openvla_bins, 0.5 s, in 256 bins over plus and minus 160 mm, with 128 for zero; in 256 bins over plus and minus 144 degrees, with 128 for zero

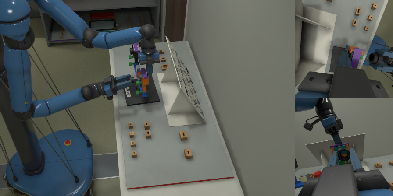R -89 -87 1707, 95 -28 -12, 12 69 -71, 34. L 12 -113 1724, 5 84 54, -98 15 -14, 0. Base. Camera 1348, 0 -72 -70

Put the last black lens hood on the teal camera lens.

142 120 133 128 126 126 64 128 128 128 128 128 128 0 128 128 128
